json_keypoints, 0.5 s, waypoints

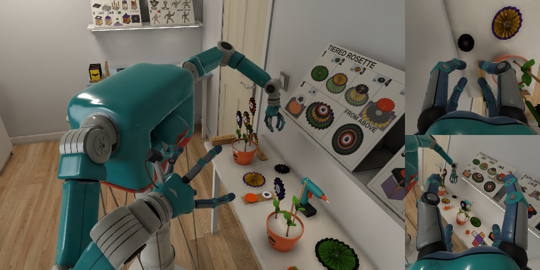R 350 -295 576, 25 96 -7, 89 -26 -37, 126, tips 0 -73 123, 72 0 123, 0 72 123, -72 0 123. L 397 556 240, 18 -6 -98, -32 -95 0, 35, tips 0 24 123, 24 0 123, 0 -24 123, -24 0 123. Base. Camera 518 -724 953, -32 79 -52, 93 38 1
{"right": {"points": [319.6, -410.9, 584.9, 285.0, -276.0, 603.3, 415.4, -314.3, 549.6], "thumb": [0.0, -72.6, 123.2], "index": [72.4, 0.0, 123.3], "middle": [0.0, 72.4, 123.3], "ring": [-72.4, 0.0, 123.3]}, "left": {"points": [374.9, 562.7, 358.0, 387.9, 529.8, 240.1, 405.5, 581.5, 240.3], "thumb": [0.0, 24.1, 123.0], "index": [24.1, 0.0, 122.6], "middle": [0.0, -23.9, 122.9], "ring": [-23.9, 0.0, 123.0]}, "base": [0.0, 0.0, 0.000]}

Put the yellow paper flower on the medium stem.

{"left": {"points": [340.9, 662.2, 338.8, 342.7, 631.3, 219.8, 353.9, 684.4, 218.5], "thumb": [0.0, 24.2, 123.0], "index": [24.2, 0.0, 122.6], "middle": [0.0, -24.0, 122.9], "ring": [-24.0, 0.0, 123.0]}}
